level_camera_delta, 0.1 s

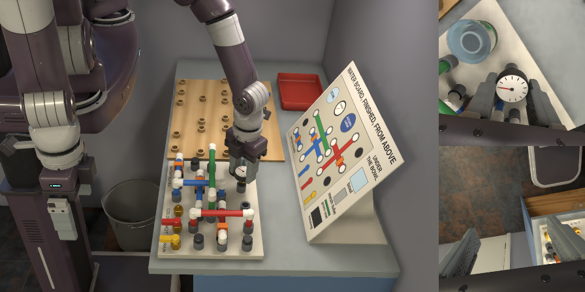R -232 581 522, 0 100 0, -1 0 100, 94. L 87 746 811, 0 100 1, 71 1 -70, 43. Base. Camera 828, 2 63 77, 100 -4 0

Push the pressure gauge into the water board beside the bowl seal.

R500500500 L500505500500499500490 B500500500
